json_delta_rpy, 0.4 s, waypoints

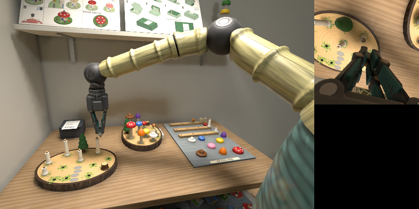R 787 177 170, -1 0 -100, -16 -99 1, 10. Base. Camera 99 239 480, 86 -42 -29, -42 -90 4

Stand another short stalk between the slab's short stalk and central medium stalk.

{"arm": {"position": {"x": -18.7, "y": 118.8, "z": -21.7}, "rotation": {"roll": 0.2, "pitch": -0.2, "yaw": 0.1}, "grip": 0.00}, "base": {"forward": -0.1, "left": 0.0, "turn_left": 0.0}}
